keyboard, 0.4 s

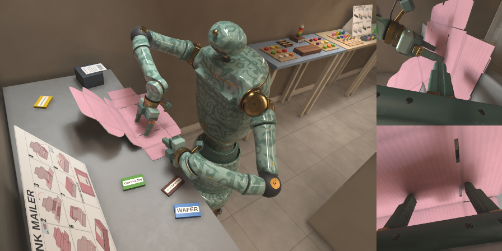R -114 759 803, -28 95 -18, 54 0 -84, 89. L 0 716 684, -52 29 80, 15 96 -25, 0. Base. Camera 1636, 9 67 74, 99 -13 0

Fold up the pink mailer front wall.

R> a3 f1 s3 i8 l13 L> d69 f22 w47 i1 j1
